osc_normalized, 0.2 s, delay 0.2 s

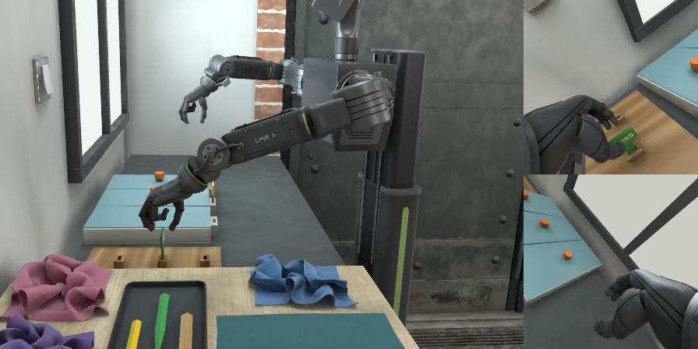R 410 -398 203, 0 0 -100, 99 10 0, 39, tips 13 13 104, 20 65 105, 6 66 105, -9 34 55, -18 33 50. L 589 334 99, 7 -16 -98, -98 16 -10, 28, tips 13 -19 104, 20 -60 105, 5 -60 105, -9 -34 55, -18 -33 50. Base. Camera 695 1467 501, -26 -93 -25, -96 26 3

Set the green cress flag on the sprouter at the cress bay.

[0.000, 0.000, 0.000, 0.000, 0.000, 0.000, 0.02, 0.000, 0.000, 0.000, 0.000, 0.000, 0.000, 0.000, 0.000, 0.000, 0.000, 0.000, 0.000, 0.000, 0.000, 0.000, 0.000, 0.000, 0.000, 0.000, 0.000, 0.000, 0.30, 0.000, 0.000, 0.000, 0.000, 0.000, 0.000, 0.000, 0.000, 0.000, 0.000, 0.000, 0.000, 0.000, 0.000, 0.000, 0.000, 0.000, 0.000]
